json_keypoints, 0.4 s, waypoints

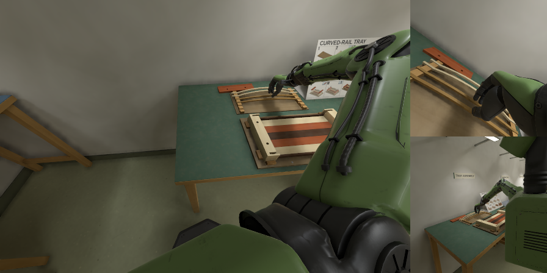R 575 -619 70, 16 -6 -99, 94 -30 17, 13, tips 15 33 124, 23 61 126, 6 61 126, -10 40 66. Base. Head -23 52. Camera 120 -30 506, 57 -24 -78, -39 -92 0
{"arm": {"points": [556.0, -612.6, 188.0, 558.9, -614.3, 66.9, 590.4, -624.3, 72.4], "thumb": [15.0, 32.8, 124.1], "index": [23.3, 61.4, 125.6], "middle": [6.1, 61.2, 125.7], "ring": [-9.9, 40.0, 65.7]}, "base": [0.0, 0.0, 0.000], "head": [-0.399, 0.899]}

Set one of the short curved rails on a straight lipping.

{"arm": {"points": [555.8, -614.7, 178.9, 559.0, -615.3, 57.7, 590.4, -624.8, 63.2], "thumb": [14.3, 33.2, 124.1], "index": [23.4, 60.8, 125.6], "middle": [6.0, 60.6, 125.7], "ring": [-9.9, 40.0, 65.8]}, "base": [-0.1, 0.0, 0.001], "head": [-0.395, 0.902]}
